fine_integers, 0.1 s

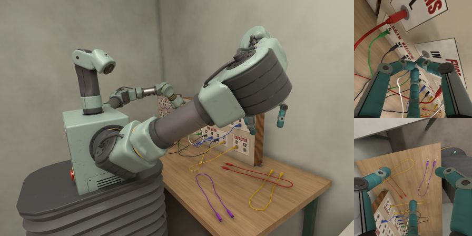R 448 -336 1150, 5 -5 -100, -74 67 -7, 96, tips 0 -56 147, 48 28 146, -48 28 146. L 681 432 1030, 63 1 -78, 78 2 63, 7, tips 0 18 147, 7 -1 141, -9 -1 142. Base. Camera -65 -705 1330, 49 84 -24, 85 -52 -6
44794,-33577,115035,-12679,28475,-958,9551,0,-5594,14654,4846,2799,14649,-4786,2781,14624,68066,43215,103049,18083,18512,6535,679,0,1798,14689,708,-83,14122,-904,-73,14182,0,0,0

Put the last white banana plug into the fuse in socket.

44743,-33576,115059,-12677,28471,-950,9568,0,-5647,14635,4856,2794,14642,-4834,2838,14631,69056,43160,103218,18078,18510,6556,0,0,1668,14649,-473,293,13357,140,173,13614,-5,-1,4
